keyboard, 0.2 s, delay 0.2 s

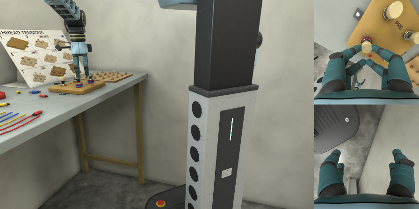R 356 548 1037, -8 98 20, 1 -20 98, 112, tips 19 -66 131, 19 66 131, -19 66 131, -19 -66 131. L -322 158 907, 0 100 0, -31 0 95, 20, tips 19 18 131, 19 -18 131, -19 -8 127, -19 6 127. Base. Camera 1076, 0 31 95, 100 1 0

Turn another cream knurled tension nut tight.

L> a7 w4 q25 z16 thumb 0 4 0 index 0 -3 0 middle 0 -9 2 ring 0 11 2
